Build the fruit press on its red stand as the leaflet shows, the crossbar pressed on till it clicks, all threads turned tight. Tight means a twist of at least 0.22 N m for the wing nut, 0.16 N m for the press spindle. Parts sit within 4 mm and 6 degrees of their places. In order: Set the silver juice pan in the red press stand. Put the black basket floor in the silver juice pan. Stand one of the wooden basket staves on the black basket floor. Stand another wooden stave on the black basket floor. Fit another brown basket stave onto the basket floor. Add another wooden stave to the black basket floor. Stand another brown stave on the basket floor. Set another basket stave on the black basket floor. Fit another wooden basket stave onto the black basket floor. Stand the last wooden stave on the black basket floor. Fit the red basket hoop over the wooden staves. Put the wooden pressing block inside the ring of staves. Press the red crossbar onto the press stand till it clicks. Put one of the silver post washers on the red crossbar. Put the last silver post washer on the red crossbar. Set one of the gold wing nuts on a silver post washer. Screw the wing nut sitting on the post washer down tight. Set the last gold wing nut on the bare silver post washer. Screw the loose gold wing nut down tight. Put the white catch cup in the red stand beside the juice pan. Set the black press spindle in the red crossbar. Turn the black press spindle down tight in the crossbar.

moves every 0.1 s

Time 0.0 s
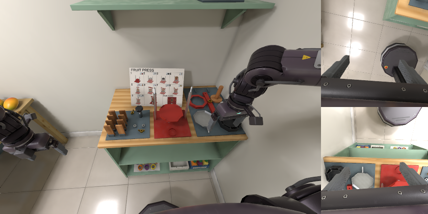C546 R568607324500600500402500481110e616514271 L388625300500600500598500519110e378524232 E490546

R501499499 L500499499
R501497499 L500497499
R500492499e499491502 L501492499e501492502
R500488499e499486503 L501487498e500487503
R501490499e499488503 L500489498e500488503
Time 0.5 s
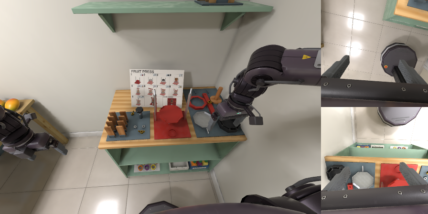C546 R568607324500600500402500481110e616515271 L388625300500600500598500519110e378525232 E490546

R501496498
L500499499
hold
hold
hold
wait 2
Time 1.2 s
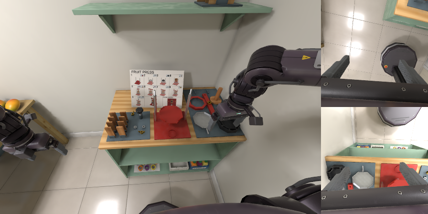C546 R568607324500600500402500481110e616514271 L388625300500600500598500519110e378524232 E490546

B501500499
B506501494
B515502484
B525504474
B533505466
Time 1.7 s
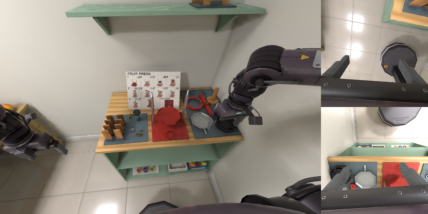C546 R568607325500600500402500481110e616514274 L388625301500600500598500519110e377524238 E490546

L500501503 B539505460
B544505455
B547506451
B548506450
B547506451
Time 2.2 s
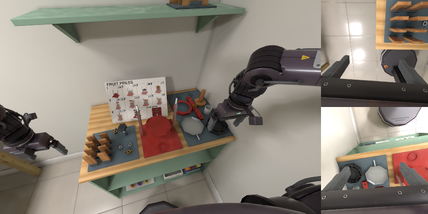C546 R568607324500600500402500481110e617514272 L388625300500600500598500519110e378524233 E490546

B545505454
B540505458
B534504465
B526504473
B517503482
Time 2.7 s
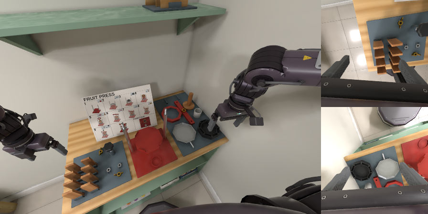C546 R568607323500600500402500481110e617514270 L388625299500600499598500519110e378524231 E490546

B508501491
hold
hold
hold
hold
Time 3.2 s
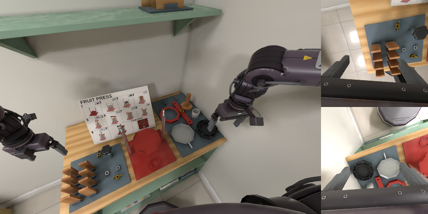C546 R568607324500600500402500481110e616514272 L388625300500600500598500519110e377524233 E490546

hold
hold
hold
hold
hold
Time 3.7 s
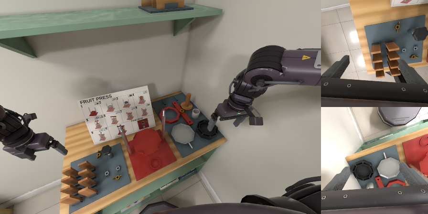C546 R568607324500600500402500481110e617514271 L388625299500600500598500519110e378524232 E490546

hold
E512505
E538514
E565524
E580530
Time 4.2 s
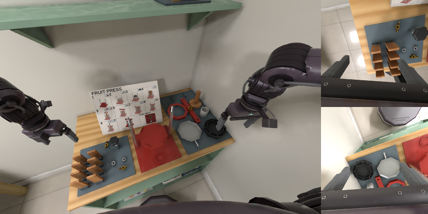C549 R580606315500600500400500494110e621513257 L398624314500600500600500506110e379523249 E497549

E571527
E545517
hold
hold
hold
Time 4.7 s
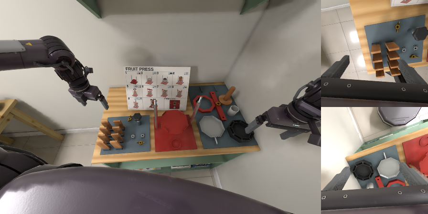C554 R598604295500600500402500519110e624511229 L422622339500600500598500481110e387521281 E511554

hold
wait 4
R503500498
R505500498501499501500
R506500497502498501500
R508501496502498502500e502504492
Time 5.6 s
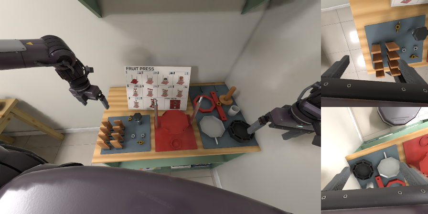C554 R600605294499600501402499518110e625513226 L422622339500600500598500481110e387521281 E511554

R509501496502497502500e502504490
R510502496502496502500e504507489
R510503495503496503500e504510488
R509505495503495504500
R507507495504493504500
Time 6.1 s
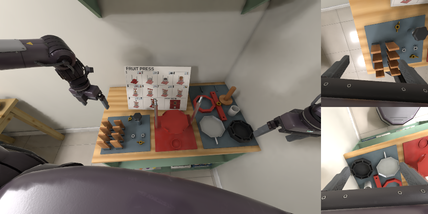C554 R605606293493600505401492510110e627518219 L422622339500600500598500481110e387521281 E511554

R505508495504492504500
R503510496504491505500e506520489
R500512498505489505500e507524490
R495514499506487505500e506526492
R491515500506485505500e506528495
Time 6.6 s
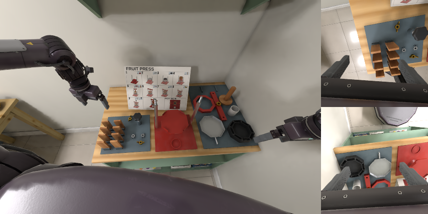C554 R605613292482598512402483489110e630530212 L422622339500600500598500481110e387521281 E511554

R487516502506484505500e506531500
R482516505507482505500e506533503
R478516507507479505500e506532508
R474515509508477505500e505530514
R471515510508476504500
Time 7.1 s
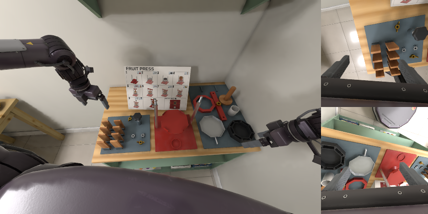C554 R595622296467593515415477452110e633546214 L422622339500600500598500481110e387521281 E511554

R469512512509475502500e503527521
R468511511509473501500e502524524
R468510511509472500500e501518528
R469508510509471499500e500512532
R471507509509471498500e498509533
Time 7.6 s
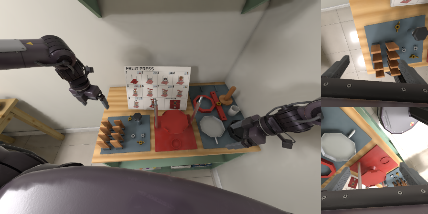C554 R578628303458590510452488413110e633557227 L422622339500600500598500481110e387521281 E511554

R474507508509471496500e497505533
R478506506509471495500e496500534
R482504506508471494500e495496533
R487504505507472493500e494492532
R492504505507473492500e493489531
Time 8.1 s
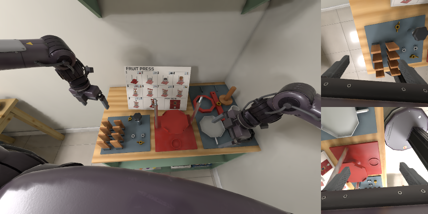C554 R567632307464593502506504400110e631556244 L422622339500600500598500481110e387521281 E511554

R496503504507474491500e493485526
R500502504506476491500e493484526
R504501504505478491500e492484523 Le502499503
R507501504504480491500e490483520
R510500504503482491500e492483517
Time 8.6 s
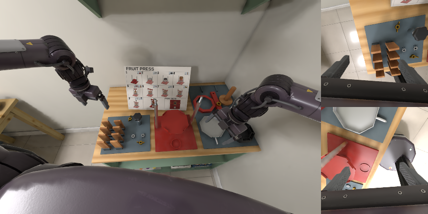C554 R567633310481598499550509414110e627547256 L422622339500600500598500481110e387522281 E511554

R511499504503484491500e493484514
R511498503502486491500e493486513
R511498502501489492500e493485511
R511497503501491494500e494487508
R509497502501493495500e495490506
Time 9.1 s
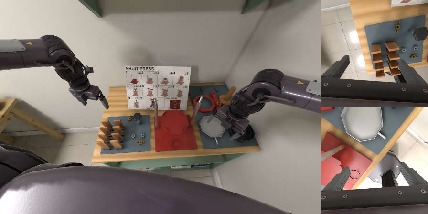C554 R573633312495600499570503429110e624539262 L422622339500600500598500481110e387521280 E511554

R507498501501495496500e496493505
R504499500501496498500
R502499499
hold
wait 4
R501499498
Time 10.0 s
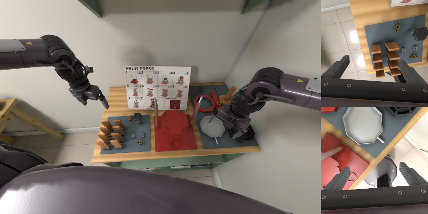C554 R575632313500600500575500434110e623537262 L422622339500600500598500481110e387522280 E511554

hold
hold
R501502499500502500460
R508514502500510500460
R516527505500519500460
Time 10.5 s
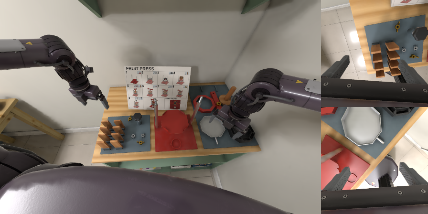C554 R577634313500600500571500429110e623538262 L422622339500600500598500481110e387522281 E511554

R520536507500525500500
R521539508500527500500
R522540508500527499460
R520539507500527499460e496518509
R517537506501525500462e495518509
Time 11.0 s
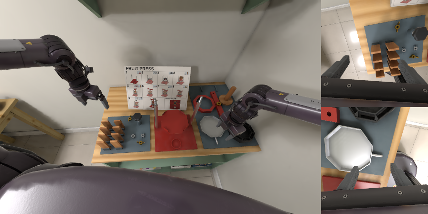C554 R588656318500600499527499404065e622549265 L422622339500600500598500481110e387522280 E511554

R512533505501520500500e495518507
R506519502501511500500e496512506
R502505500501504500500e498503503
hold
R500499498
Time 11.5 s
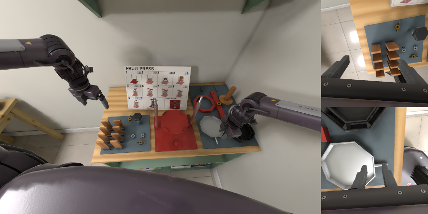C554 R591665320500600500508500400032e622553266 L422622339500600500598500481110e387522280 E511554

hold
hold
hold
R501508500
R501517501
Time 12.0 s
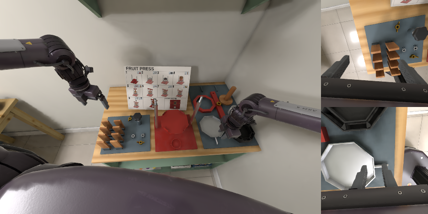C554 R591668320500600500508500400032e621554267 L422622339500600500598500481110e387522280 E511554

R500522501500501500500
R500522500
R500519500500500500500
R501515499
hold
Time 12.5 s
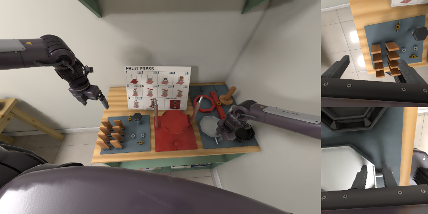C554 R591678320500600499507499400032e618560270 L422622339500600500598500481110e387521280 E511554

R500501499
hold
R500500499500500500468
hold
hold
hold
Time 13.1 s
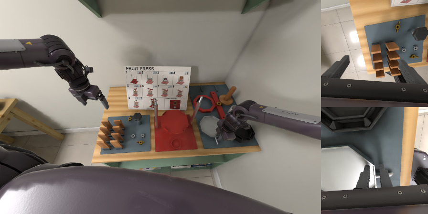C554 R591678320500600499507499400012e618560270 L422622339500600500598500481110e387522280 E511554

hold
hold
hold
hold
R498484495
R494469489
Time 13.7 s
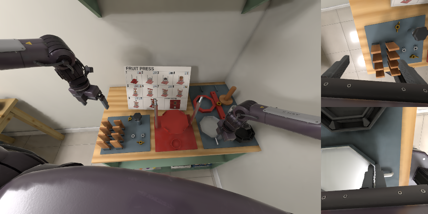C554 R591676319500600499507499400003e619559269 L422622339500600500598500481110e387521280 E511554

R486461480501500500500e513481484
R478460468e513480482
R472462462501500500500
R468467462
R461472466
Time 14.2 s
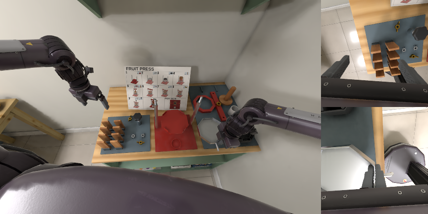C554 R578656303501600500507500400003e626551260 L422622339500600500598500481110e387522281 E511554

R455478472501500501500
R448485480e485497528
R443491486
R441495493
R442498501
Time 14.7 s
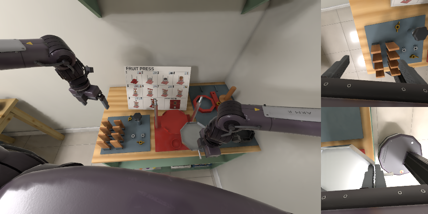C554 R550649293501600501507501400003e615551276 L422622339500600500598500481110e387521281 E511554

R448499516
R456499530502500501500e458502532
R472499544e466499522
R487501551e476499514
R496507546e483502509
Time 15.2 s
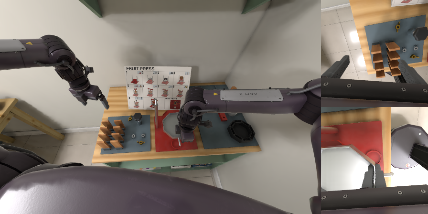C554 R530650312500600501507501400003e595552291 L422622339500600500598500481110e388521280 E511554

R500511534
R501508517
hold
hold
hold
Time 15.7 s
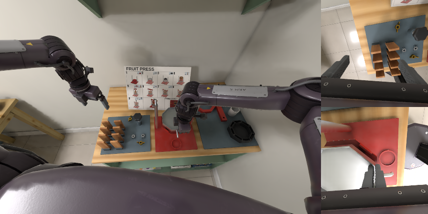C554 R529653321500600502507502400003e591554293 L422623339500600500598500481110e387522280 E511554

R501499499501500500500
hold
R501500500
R501501500
R501502499
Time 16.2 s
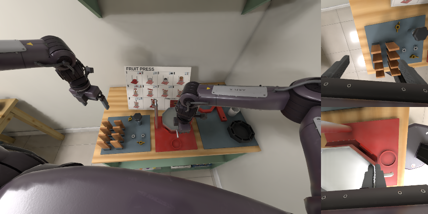C554 R529654321500600502507502400003e591554293 L422623339500600500598500481110e388522280 E511554

R501504499502500500500
R501506499
R501507499
R501507499
R501507499
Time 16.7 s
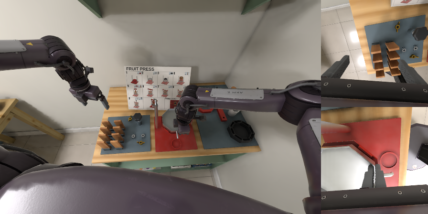C554 R530658321500600503507503400003e591556293 L422623339500600500598500481110e388522280 E511554

R500505499
hold
hold
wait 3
R502499499
hold
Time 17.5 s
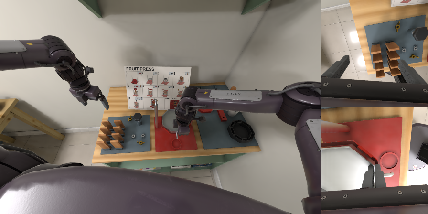C554 R530660321500600503507503400003e590557293 L422623339500600500598500481110e388522280 E511554

hold
hold
R501499499500500500519
hold
hold
hold
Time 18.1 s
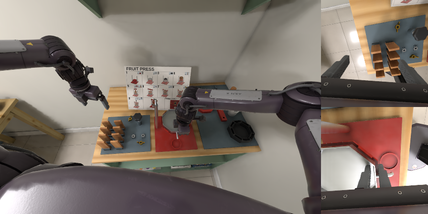C554 R530659321500600503507503400022e590557293 L422623339500600500598500481110e388522280 E511554

hold
hold
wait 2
R503482498500502500518
R509467497500505500500
R530476496500509500500
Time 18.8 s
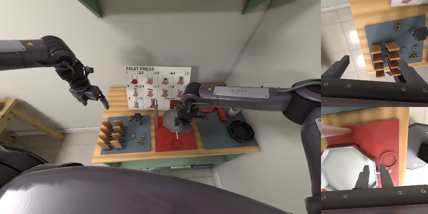C554 R531652321500600503504503400023e593554292 L422623339500600500598500481110e388522280 E511554

R552495495499513500500e537493478
R562505496499515501500e540497472
R563508497500515500500e537500470
R562509497500514500500e530502471
R561509498499514500500e527501471
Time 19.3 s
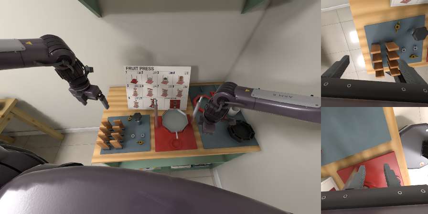C554 R562654320500600502477502403040e613552276 L422623339500600500598500481110e387522280 E511554

R561509498499515500500e523501472
R561509497500515500500e520501473
R561508497500514500500
R562509498500514500500
R562511497500515500500
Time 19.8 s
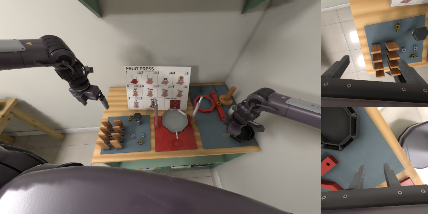C554 R596659319500600501451501413040e625552261 L422622339500600500598500481110e387522280 E511554

R559512498500515500500
R548515498499512500500
R535516498500509500500
R518511499500505499500
hold
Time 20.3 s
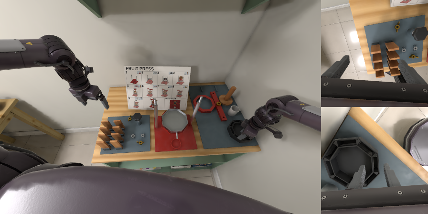C554 R619666319500600500434500425040e626556257 L422622339500600500598500481110e387522280 E511554

R499499499
hold
hold
hold
R499499500
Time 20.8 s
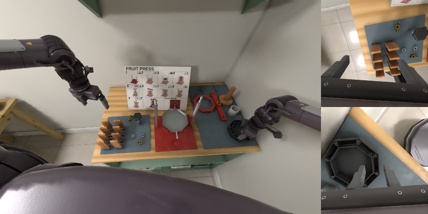C554 R619666319501600500434500424040e626556257 L422622339500600500598500481110e387522280 E511554

hold
hold
hold
R499505499
R499511499
R499515498500500501500e495505509
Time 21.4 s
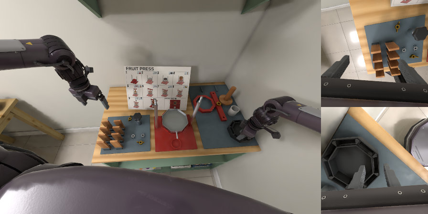C554 R619669319501600500434500425040e626557258 L422622339500600500598500481110e387522281 E511554

R498516498
R499513499501500500500
R500509499
R500504499
hold
